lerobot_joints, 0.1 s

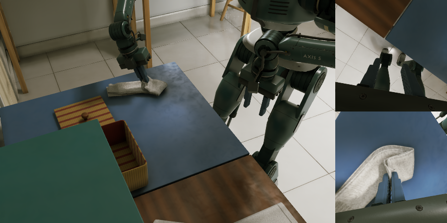R joints 79 64 -107 100 -76 63 -3, 381 -280 45, -19 32 -93, -46 80 37, 4. L joints 96 52 -104 129 88 -79 81, 342 170 170, 0 -3 -100, 7 -100 3, 41. Torso joints 395. Base. Camera 1057 572 865, -50 -54 -67, -73 69 -1
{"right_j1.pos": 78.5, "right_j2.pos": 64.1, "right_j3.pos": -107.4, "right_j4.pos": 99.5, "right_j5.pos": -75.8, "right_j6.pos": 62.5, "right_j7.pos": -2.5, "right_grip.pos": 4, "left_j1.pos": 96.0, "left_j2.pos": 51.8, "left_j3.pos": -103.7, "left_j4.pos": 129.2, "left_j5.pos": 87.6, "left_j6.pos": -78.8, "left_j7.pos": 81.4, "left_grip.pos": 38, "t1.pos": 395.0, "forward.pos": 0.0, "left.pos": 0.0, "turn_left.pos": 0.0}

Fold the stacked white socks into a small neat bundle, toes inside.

{"right_j1.pos": 77.3, "right_j2.pos": 63.5, "right_j3.pos": -107.4, "right_j4.pos": 97.6, "right_j5.pos": -75.6, "right_j6.pos": 61.8, "right_j7.pos": -4.2, "right_grip.pos": 32, "left_j1.pos": 96.0, "left_j2.pos": 51.9, "left_j3.pos": -103.7, "left_j4.pos": 129.2, "left_j5.pos": 87.5, "left_j6.pos": -78.8, "left_j7.pos": 81.3, "left_grip.pos": 38, "t1.pos": 395.0, "forward.pos": 0.0, "left.pos": 0.0, "turn_left.pos": 0.0}
